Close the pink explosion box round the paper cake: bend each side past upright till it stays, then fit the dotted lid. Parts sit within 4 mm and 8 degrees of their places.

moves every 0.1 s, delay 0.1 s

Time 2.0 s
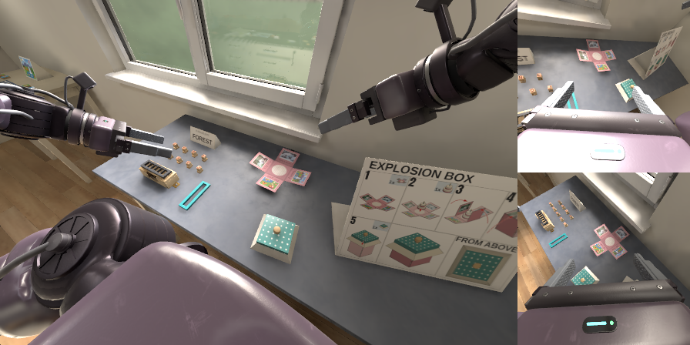C547 R546544328468573560588500547110e577481207 L446567337576556533555471422110e391566249 E537547

hold
hold
L499500500
hold
hold
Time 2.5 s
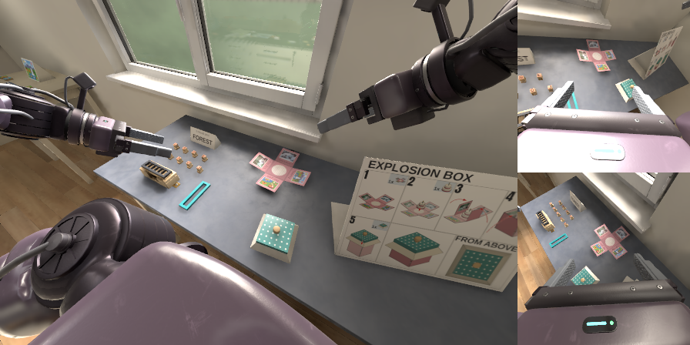C547 R545544328468573560588500547110e576481209 L445567337576557533555471422110e390566250 E537547

hold
hold
hold
hold
R500498499 L500498499
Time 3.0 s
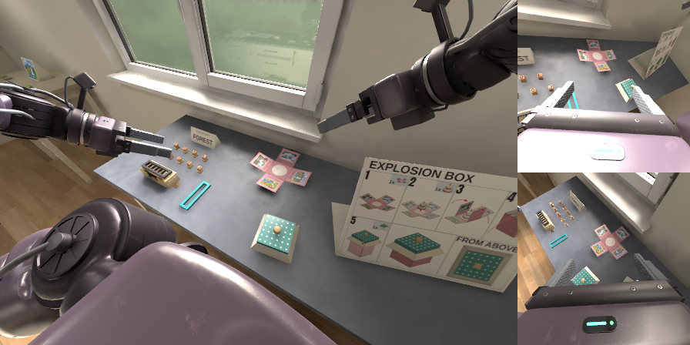C547 R545544328468573560588500547110e576481208 L445567337576557533555472422110e390566250 E537547

R499493499e500494501 L500493499e500493501
R500487498e500486501 L500487498e500486500
R501481498e500480501 L500481498e500481500
R501476498e499479501 L500476498e499478501
R500473498e499479500 L500473498e499476503
